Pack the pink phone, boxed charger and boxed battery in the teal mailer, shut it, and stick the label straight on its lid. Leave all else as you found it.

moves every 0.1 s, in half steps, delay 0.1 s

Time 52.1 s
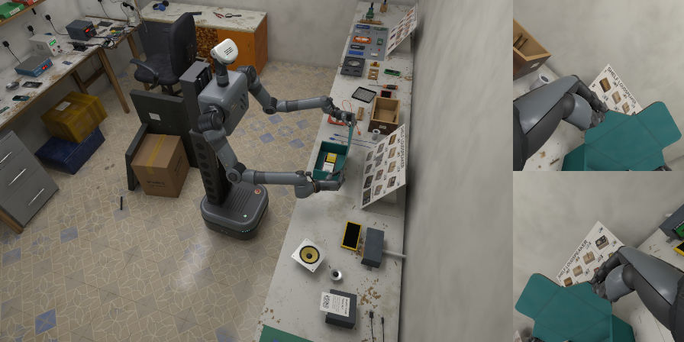C548 R588813528558501581581500442000t516540623i524551624m506549623r487548621e455819534 L617814614502500400400500498000t516459622i524448625m506449623r487452621e503824676

R479500526499502506500 L469498490511496507500
R479496526494506515500 L469496490516494510500
R480490528490510522500 L468492488521490514500r500501500
R480486530487512528500 L470488486527488515500
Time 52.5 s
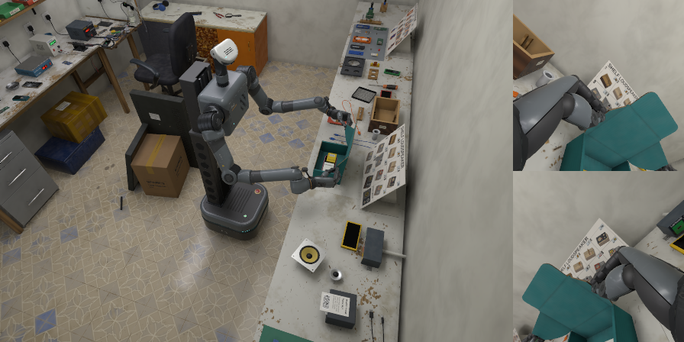C548 R584812532560505580580503440000t516540623i524550625m506549624r487548621e449822533 L611814613505507400400496495000t516459623i524449625m506449624r487452621e497827678

R482484529488512532500t501507498 L474484487529488518500
R487484526490512532500 L478484488526488521500
R493486521494512533500 L483486487525488525500
R497488520495510536500 L487486486524490527500
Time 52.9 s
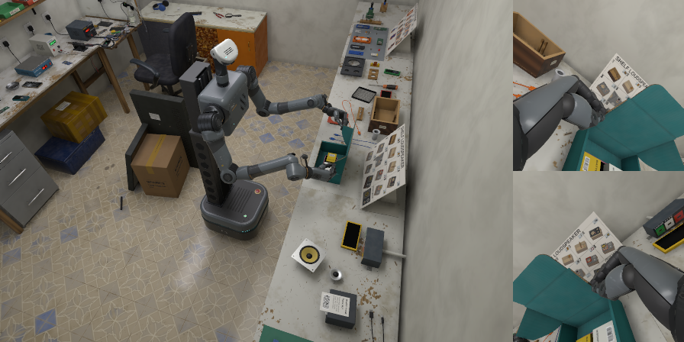C548 R580810537563526573572514432000t516541623i524549624m506549625r487548621e447825538 L605812611511527404402485484000t516458623i524450625m506449624r487453621e494828675

R499488520499510537500m500497499 L487488484522490526500
R499490520501510537500 L487490484520488528500
R499492520503514536500 L488492482517486529500
R500494523506516533500 L488492482513484530500e535482484
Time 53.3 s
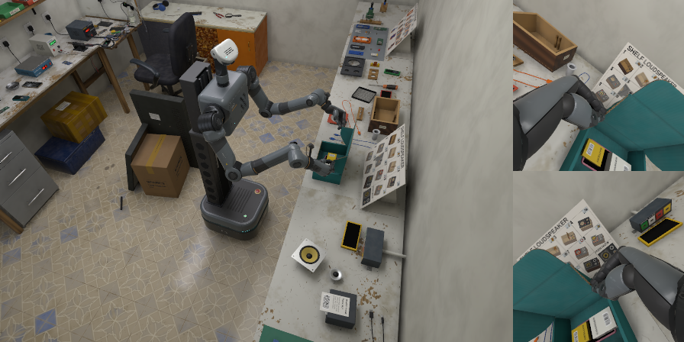C548 R579809540560543567560530426000t516541623i524550625m506549625r487548621e454823540 L603810609512544411409469473000t516458623i524450625m506449624r487453621e499826671

R502496525509518531500e538480497 L488494481511482530500e538480495
R502496525509520531500e536476487 L488496482511480530500e537480491
R502498523510524527500e534478494 L488498481508476527500e527484476
R502498523511526521500e531482502 L489498479504474524500e522486477
